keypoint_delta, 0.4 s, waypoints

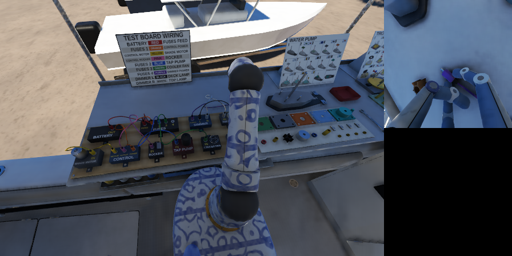R 321 630 665, 44 88 17, -82 48 -31, 28, tips 0 28 103, 17 9 146, -17 9 147. Base. Head -8 55. Camera 650, 0 82 58, 100 0 0

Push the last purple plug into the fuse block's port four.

R500500499496502499504498502i496497501m504498500 B500500500 E500499
